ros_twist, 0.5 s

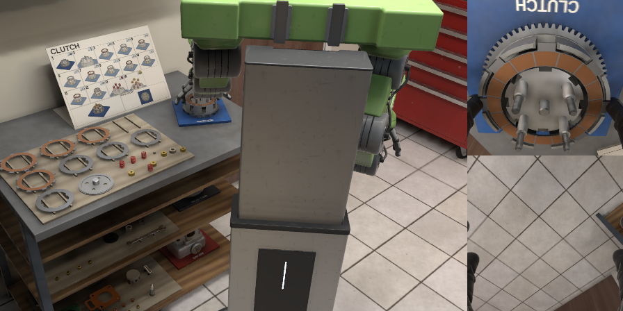R 349 -297 85, 0 0 -100, 0 100 0, 126, tips 18 -74 147, 18 74 147, -18 74 147, -18 -74 147. L 653 298 64, 1 0 -100, -29 96 0, 126, tips 18 98 131, 18 -104 128, -18 -66 146, -18 66 146. Base. Camera -1082 102 976, 83 3 -55, 6 -100 3

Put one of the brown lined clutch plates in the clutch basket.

right_twist: {linear: {x: 0.000, y: 0.000, z: 0.000}, angular: {x: 0.00, y: 0.00, z: 0.00}}
right_gripper: {position: 0.126}
right_thumb: {thumb_x: 0.000, thumb_y: 0.000, thumb_z: 0.000}
right_index: {index_x: 0.000, index_y: 0.000, index_z: 0.000}
right_middle: {middle_x: 0.000, middle_y: 0.000, middle_z: 0.000}
right_ring: {ring_x: 0.000, ring_y: 0.000, ring_z: 0.000}
left_twist: {linear: {x: -0.001, y: 0.000, z: -0.038}, angular: {x: 0.00, y: 0.00, z: 0.00}}
left_gripper: {position: 0.126}
left_thumb: {thumb_x: 0.000, thumb_y: 0.000, thumb_z: 0.000}
left_index: {index_x: 0.000, index_y: 0.000, index_z: 0.000}
left_middle: {middle_x: 0.000, middle_y: 0.000, middle_z: 0.000}
left_ring: {ring_x: 0.000, ring_y: 0.000, ring_z: 0.000}
cmd_vel: {linear: {x: 0.000, y: 0.000}, angular: {z: 0.000}}
